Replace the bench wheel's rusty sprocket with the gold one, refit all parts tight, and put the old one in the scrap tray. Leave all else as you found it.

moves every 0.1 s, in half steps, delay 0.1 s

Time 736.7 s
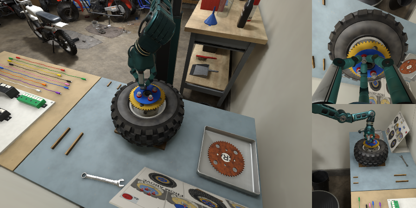C550 R488598358501600500588499452012t500486652i513507652m488507652e504532414

R502502501500396500500t500495500i504503500m495503500
R500500503499392502500t500495500i505503500
R499500502499392502500t500497500i503502500
R499500502500394500500
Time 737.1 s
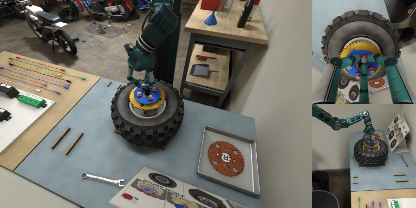C550 R488598358500600500596500529023t500480652i517510652m484509652e506547427

R499500502500394500500
R499502502500398500500
R499500502498422499500
R500500500498450499500
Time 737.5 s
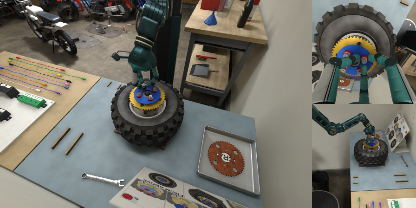C550 R488598358500600501549500587024t500480652i518510652m483510652e503555437

R500500500500472500500
R500500500500486500500
hold
R499502502
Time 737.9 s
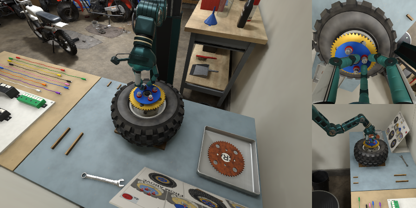C550 R488597358500600500531500595024t500480652i518510652m483510652e501556439

hold
hold
R500500500500502500500t500502500i498499500m501499500
R500500500500504500500t500505500i496498500m503498500
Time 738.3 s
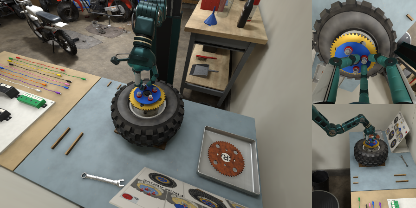C550 R488598358500600500531500595024t500480652i518510652m483510652e501557439

R500500500500504500500
R500500500500504500500t500505500i496498500m503498500
R500500500500506500500t500505500i496498500m504498500
R500498500500506500500t500505500i496498500
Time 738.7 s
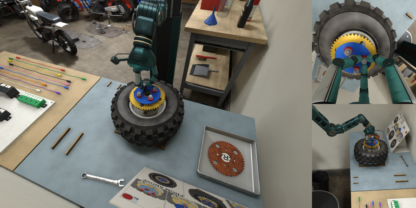C550 R488598358500600500534500594014t500486652i513508652m486508652e501556439

R500498500500512500500t500499500i496497500m504498500
R500500500500526500500t500504498i494497497m505497497
R502500501500558500500t500512494i486492491m514492491
R500500500500592500500t500518490i480488485m520488486
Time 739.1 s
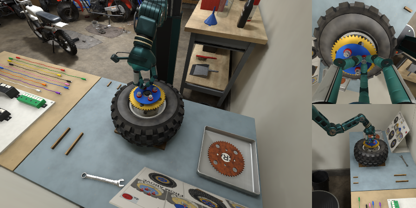C550 R488598359500600500550500587010t500487653i511506653m488507652e502556438

R501500498500606500500t500515492i484490489m516490490
R501498498502608501500t500516491i482490488m518489488
R501498498502610501500t500517490i480488486m520488486
R501498498500610500500t500518490i479488485m521487485
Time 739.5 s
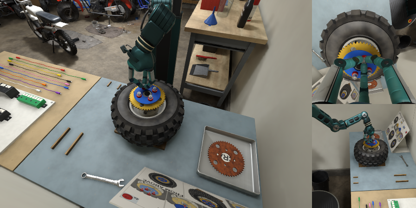C550 R488598359500600500597499525008t500488652i510506652m489506651e505550430

R500498497500610500500
R500498497502604501500
R500496497502578501500
R500496497501552498500
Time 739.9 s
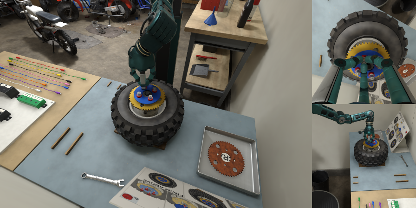C550 R488598359499600500586500449007t500488652i510506652m489506651e505535417

R498496499500530497500
R498496499498514499500
hold
hold
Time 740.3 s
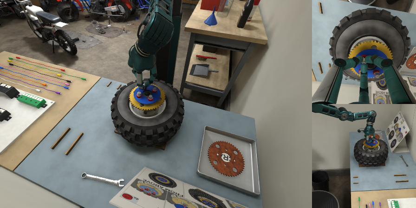C550 R488598359499600500574500433007t500489652i510506652m489506651e504527412

R500498497501496498500t500514492i484490489m516490490
R500498497501490498500t500505498i494496497m506497497
R500498497498480499500t500499500i501500500m499500500
R501498498498464499500t500499500m499501500
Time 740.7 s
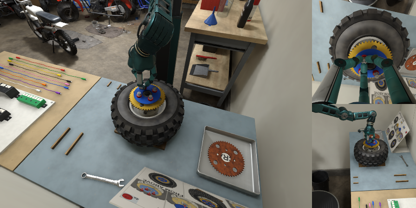C550 R488598358500600501578500437009t500488652i511507652m489506651e504526411

R501500498500434500500t500499499i501500499m498501500
R500502500500408500500t500498499i501501499m498501500
R500502503500396500500t500496499i504502499m496503500
R500500503500392500500t500495500i504502500m496502501
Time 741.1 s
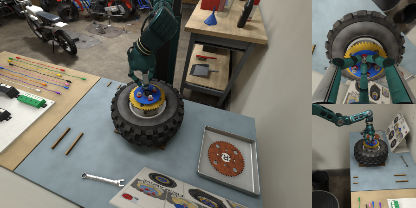C550 R488598358501600500599499488015t500484652i514508652m487507651e506540420

R499500502500392500500
R499502502498394499500m498501501
R499502502498394499500
R499500502499398502500
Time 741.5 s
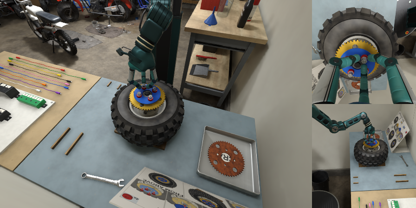C550 R488598358501600501577499564023t500480652i517510652m484509652e505552433

R499500502499422502500
R500500500498450499500
R500500500498472499500
R500502500500486500500
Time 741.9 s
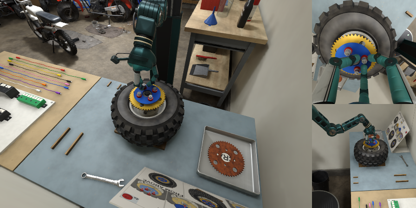C550 R488598358500600500535500594023t500480652i517510652m483510652e501556438

hold
hold
hold
R499498502501502498500t500504500i497498500m504498500
R499498502501504498500
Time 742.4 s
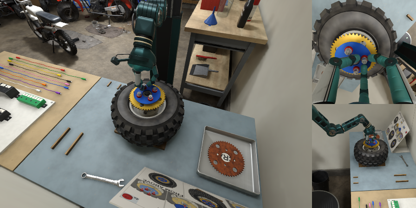C550 R488598358500600500531500595023t500480652i517510652m483510652e501556439

R500500500500504500500t500504500i497498500m504498500
R500502500500504500500t500504500i496498500m504498500
R500500500500506500500t500504500m504497500
R500500500500506500500t500504500i496498500m500500499
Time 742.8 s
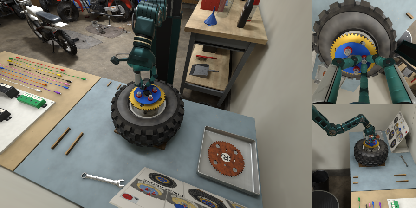C550 R488598358500600500534500594013t500486652i513508652m487507653e501556439

R500500500500512500500t500499500i499500500m502499499
R500500500500526500500t500506497i491495495m511494494
R500500500500560500500t500512493i484491490m518489489
R500500500500592500500t500514493i484491490m518489489
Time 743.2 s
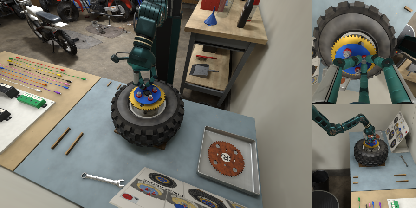C550 R488598359501600500550499587010t500487652i511506652m488507652e502556438

R500500500502606501500t500513493i484491490m518489489
R500498500502608501500t500515492i482490488m520488487
R500498500502608501500t500516491i480488486m522487485
R501498498500608500500t500517490i479488485m523487484
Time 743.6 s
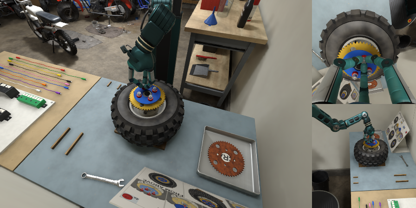C550 R488598359501600500597499525008t500488651i510506651m489506652e505550430

R501498498499610502500
R498498499502604501500
R498498499502580501500
R500496500500552500500
